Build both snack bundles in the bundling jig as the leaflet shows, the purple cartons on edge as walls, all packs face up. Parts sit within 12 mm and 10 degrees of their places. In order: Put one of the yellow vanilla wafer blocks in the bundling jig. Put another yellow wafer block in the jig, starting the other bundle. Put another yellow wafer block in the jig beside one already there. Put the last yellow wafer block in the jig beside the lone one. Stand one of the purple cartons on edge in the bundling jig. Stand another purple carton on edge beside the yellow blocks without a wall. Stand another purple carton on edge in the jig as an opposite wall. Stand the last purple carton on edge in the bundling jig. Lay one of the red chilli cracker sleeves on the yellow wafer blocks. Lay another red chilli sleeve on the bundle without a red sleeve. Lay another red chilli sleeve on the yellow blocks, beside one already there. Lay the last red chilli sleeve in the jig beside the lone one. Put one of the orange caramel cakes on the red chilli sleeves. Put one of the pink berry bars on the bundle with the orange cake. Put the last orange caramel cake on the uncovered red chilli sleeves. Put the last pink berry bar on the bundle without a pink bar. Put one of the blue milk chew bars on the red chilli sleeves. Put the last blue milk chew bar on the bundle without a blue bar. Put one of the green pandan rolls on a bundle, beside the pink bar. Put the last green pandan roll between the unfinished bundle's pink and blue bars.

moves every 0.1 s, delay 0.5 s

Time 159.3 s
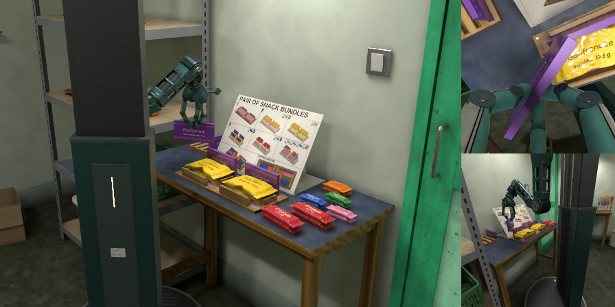C520 R469638701496600502477501403014t500482652i512507651m488507651e417612655

R502506487i499495498m501495498
Ri499495498m501495498
Ri499495498m501495498
Ri499495499m501496499
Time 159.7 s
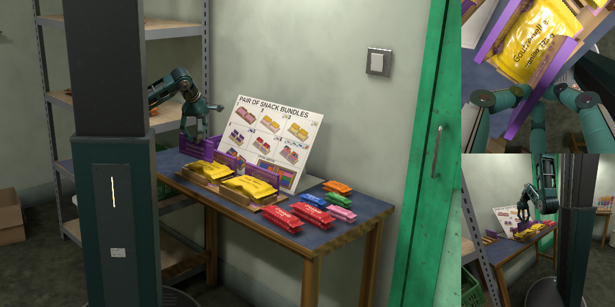C520 R472646674499600501433501426014t500482652i512507652m487507652e398611653

R500502499501501499500i499495499m501496499
R500509498503501499500i499495499m501496499
R500514498504501499500i498495498m501496499
R500517499i498495498m501496499
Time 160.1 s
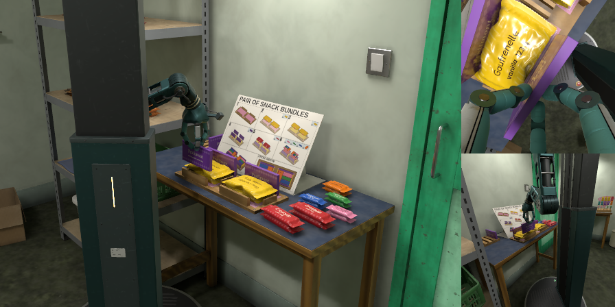C520 R473649669500600500426500432014t500482652i512507651m488507651e397610653

R500517500i498495499m501496499
R500518499i499495499m501496499
R500517499i499495499m501495499
R499517500i498495498m501496499
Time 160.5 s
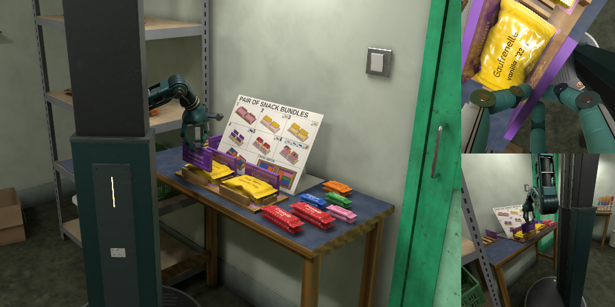C520 R473651669501600503426502433014t500482652i512507652m487507651e395610654

R499514500i498495498m501496499
Ri499495498m501496499
Ri499495499m501496499
Ri499495499m501495499
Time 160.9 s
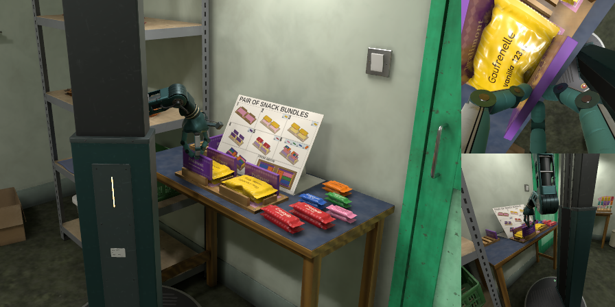C520 R473658668501600504425503433014t500482652i512507652m487507652e394609655

Ri499495499m501495499
Ri499495499m501495499
Rt500504498i499497499m501497499
Rt500501500i500499500m500499500
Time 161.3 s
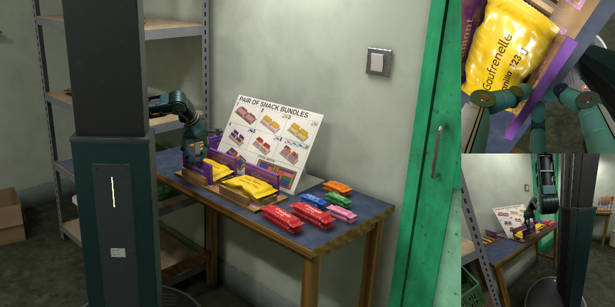C520 R473662668501600504426504433014t500482652i512507651m487507652e393609655

Rt500499500i501500500m499500500
Rt500499500i502501500m498501500
Rt500498500i503501500m497502500
Rt500498500i503502500m497502500
Rt500493499i509505500m492504500
Rt500495500i508504501
Rm495503501
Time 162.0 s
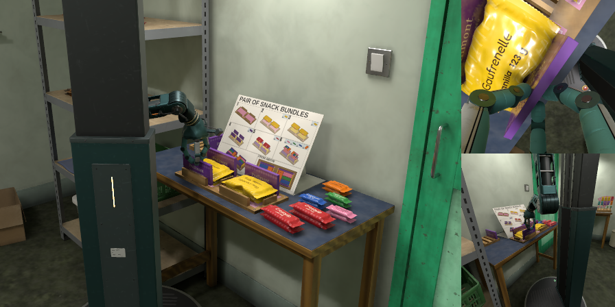C520 R473662668501600504425504433016t500481653i512507652m487508652e393609655

hold
hold
R500488500t500502500i499500500
R500478502500499500500m501500500
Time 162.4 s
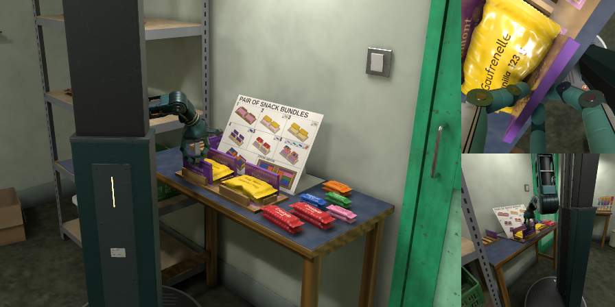C520 R473663668501600504425504433027t500476652i518510651m482510652e393609655

R501478511500494499500t500501500
R501485523500488499500
R503492541499479498500
R505496555498472497500
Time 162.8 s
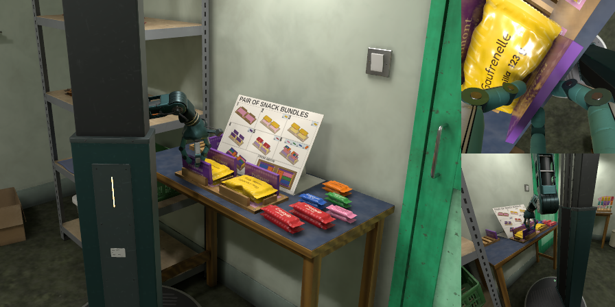C520 R473662668501600504425504433034t500474653i522512652m478513653e393609655

R505499563498468497500
R505499566499466497500
R505499567499465497500
R505500567498466497500
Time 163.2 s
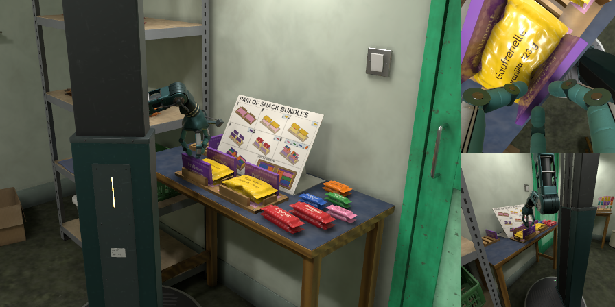C520 R473654675502600504434504425032t500476653i521512652m479512653e397610651

R505500567498466497500
R507500566498465497500
R514501563498465497500
R522503559499467498500
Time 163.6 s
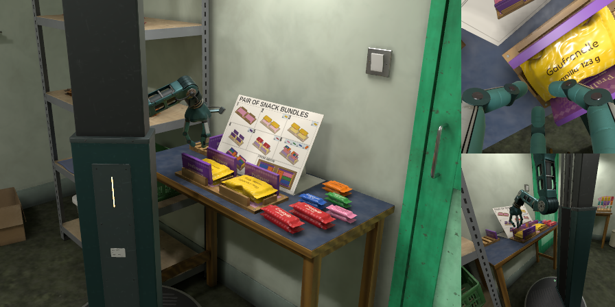C520 R475654697506600502468504405032t500476653i521512652m479512653e409612651

R534504550500469500500
R541505540502473501500
R537505527502480502500
R527504517502487501500
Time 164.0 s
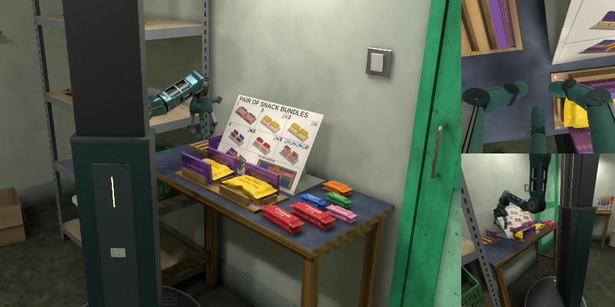C520 R477654728510599501523499403032t500476653i521512652m479512653e431610669

R514501508501493500500
R505500502
hold
hold
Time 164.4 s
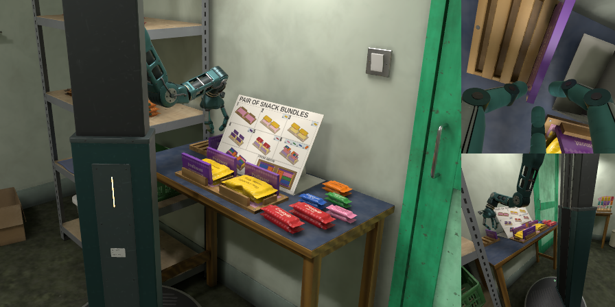C520 R491656748509599505561498421032t500476653i521512652m479512653e450599687

R500508500
R500516501
R500519501
R500517501501500500500
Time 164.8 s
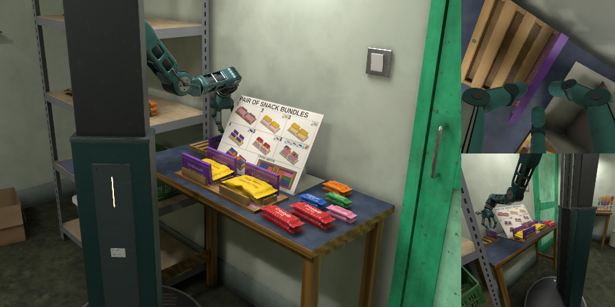C520 R496657751508599506568499426032t500476653i521512652m479512653e455595690

R499511500
hold
hold
hold
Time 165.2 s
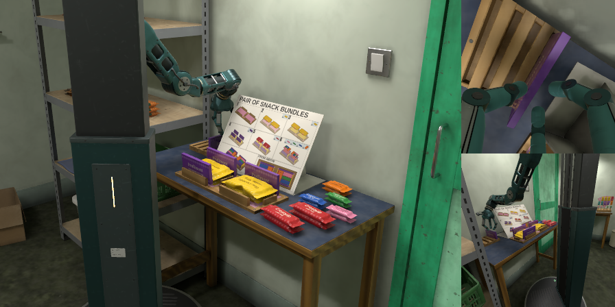C520 R496660751508599507568499426032t500476653i521512652m479512653e455595690

Rt500503500i498499500m503499500
Rt500506500i493496500m504497500
Ri496498500
Rt500506500i496498500m505497500
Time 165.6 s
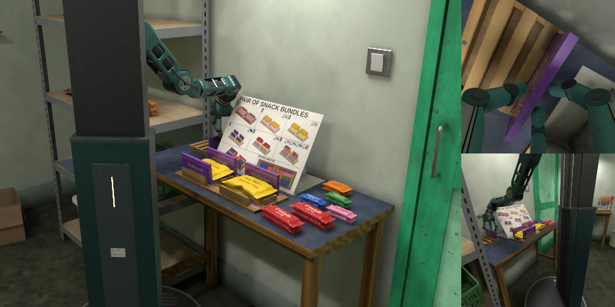C520 R496664751508599507568500426032t500476653i521512652m479512653e456594690

Rt500505500i496498500m505497500
Rt500501500i498499500m502499500
Rt500504498i496497498m504498498
Rt500506496i493496495m507496495
Ri494496496m506496496
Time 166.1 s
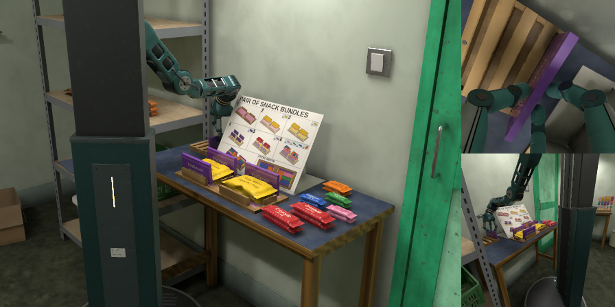C520 R496664751508599507568500426023t500481653i517510652m482510653e456594690

Rt500508497i494496497m506496497
R500499500i495497499
R500496500i496497499m504497499
R500491500i496497498m504497498
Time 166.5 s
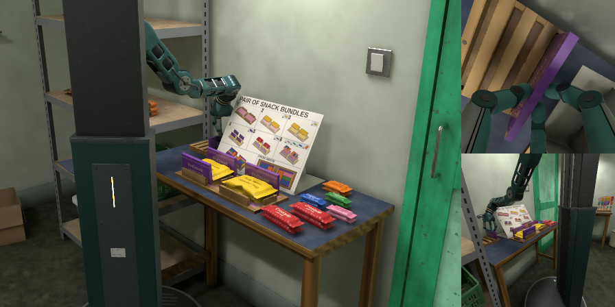C520 R496664751508599507568500426018t500482653i515508652m485509652e455594690

R500482500
R500475500
R500481500
R500492500i496496498m504496498
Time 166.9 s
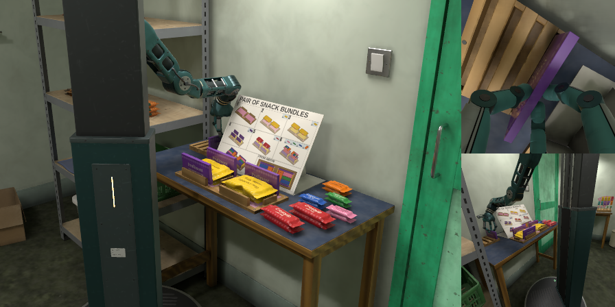C520 R496664751508599507568500426015t500483653i513507651m487507651e456594690

Ri496496498m503496498
Ri497496498m503496498
R499499499i497496498m503496498
R493493494500502501500i497496498m503496498
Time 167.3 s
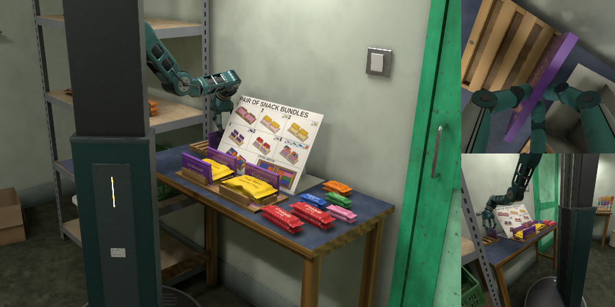C520 R496658751508599508568500426015t500483653i513507651m487507651e455595689

R485487486500504502500i497496498m503496498
R474481474500506504500i497496498m503496498
R465478465500509505500i497496498m503496498
R460476458500511506500i497495498m502496498
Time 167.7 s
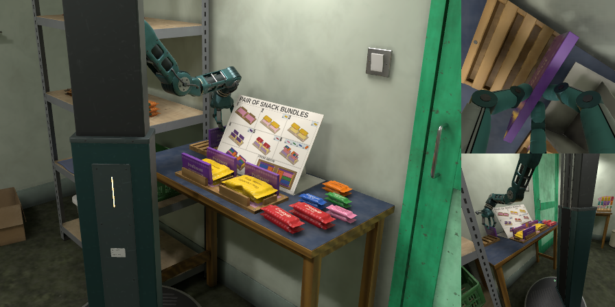C520 R496656751508599507568500426015t500483653i513507652m487507651e455595689

R461477454500513507500t500509496i497495498m502496498
R467478449499515506500i497495498m502495498
R474480446498517506500i497495498m502495498
R486484442498521504500i498495498m502495499
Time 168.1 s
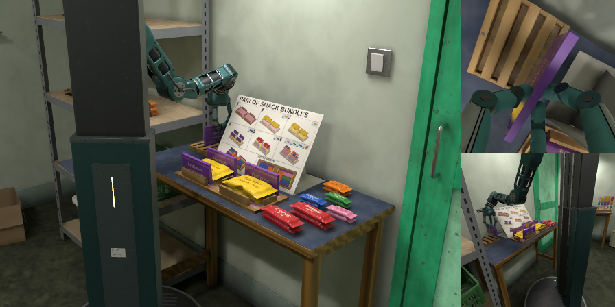C520 R488650744505600507562503422015t500483653i513507652m487507651e446603680

R500489439497524502500i498495498m502495499
R514494439496526499500i498495498m502495499
R525498441496526498500i498495498m502495498
R532502444496527497500i498495498m502495498
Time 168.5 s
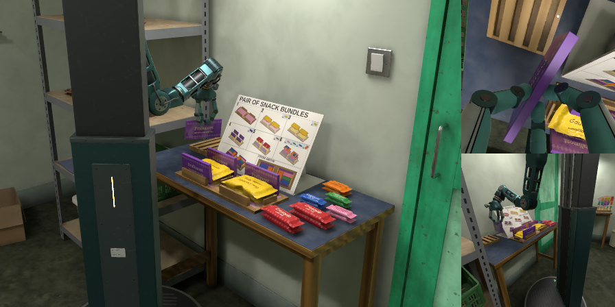C520 R474640724498600507546507411015t500483653i513507652m487508651e433610666

R536505445496527496500i498495498m502495498
R537506446497527495500i498495498m502495498
R536507445498527495500i498495499m502495499
R535509444498527496500i498495499m502495499
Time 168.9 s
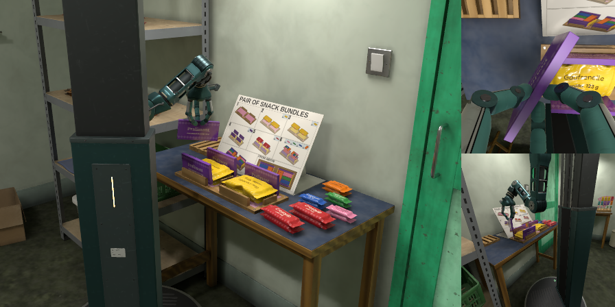C520 R475636699499600505513505401015t500483653i513507651m487508652e425612657

R533511443499526497500i498495499m502495499
R530513442499524497500i498495498m502495498
R527514441498522498500i498495498m502495498
R521515441497519499500i498495498m502495498
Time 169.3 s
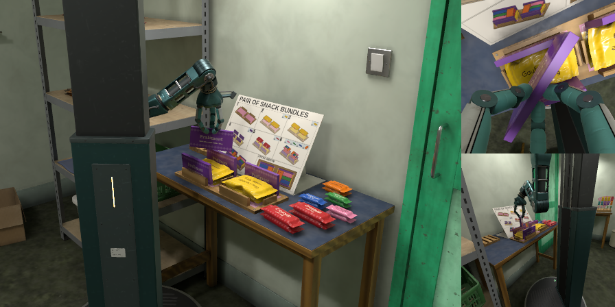C520 R488637680504600502480502402015t500483653i513507651m487508652e424612655

R516515443497516499500i498495498m502495498
R509512453497512499500i498495498m502495498
R505508467497508500500i498495498m502495498
R502504483i498495498m502495498
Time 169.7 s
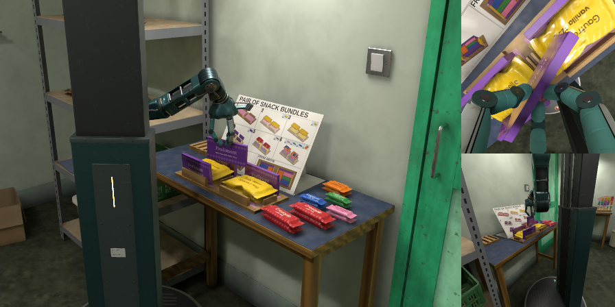C520 R502642654508600498443504418015t500483653i513507652m487508652e429612652

R501502494i498495498m502495498
Ri498495498m502495498
Ri498495499m502495499
Ri498495499m502495499
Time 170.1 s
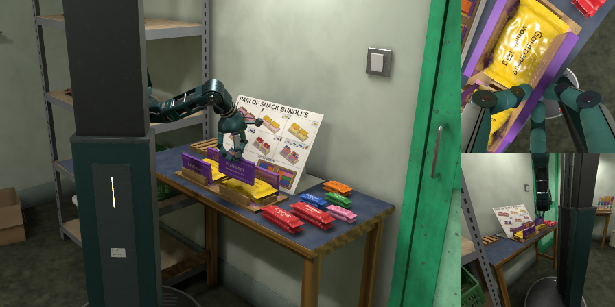C520 R508648633508599494428502431015t500483653i513507652m487508652e433611648

R500503499503500498500i498495498m502495498
R500507498505501496500i498495498m502495498
R500511498504501497500i498495498m502495498
R499513500i498495498m502495498
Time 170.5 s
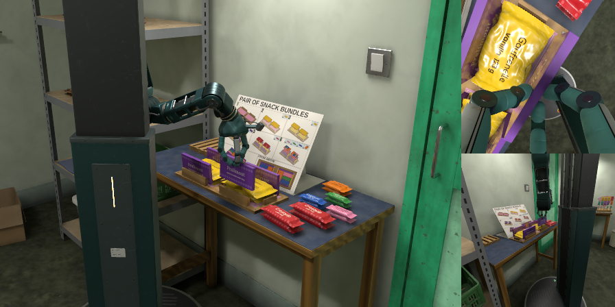C520 R508649630507599493426500432015t500483653i513507652m487508652e433611648

R500514500i498495498m502495498
R500515500i498495498m502495498
R500515500i498495498m502495498
R499515500i498495499m501495499
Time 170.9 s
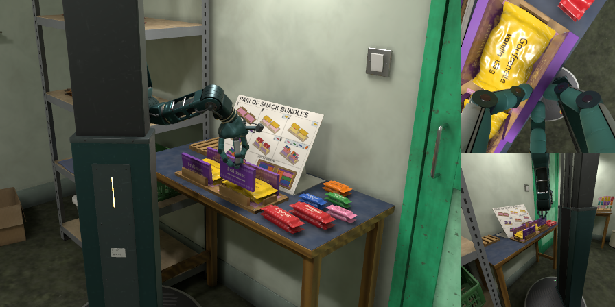C520 R509650630511599497426506433015t500483653i513507652m487508652e431611647

R499514500500500499500i498495499m502495499
R499513500i498495499m502495499
R499509500i498495498m502495499
Ri498495498m502495498
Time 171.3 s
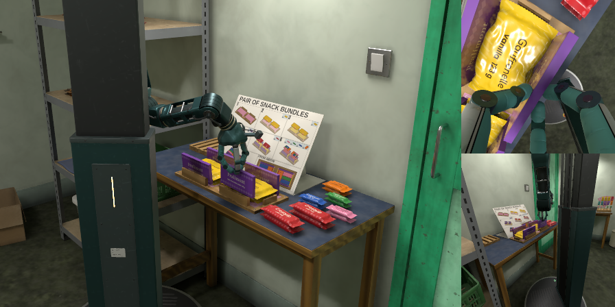C520 R509656630511599497426506433015t500483653i513507652m487507652e431611648

Ri498495498m502495498
Ri499495498m502495498
Rt500507497i499496499m501496499
Rt500502499i500499500m500499500
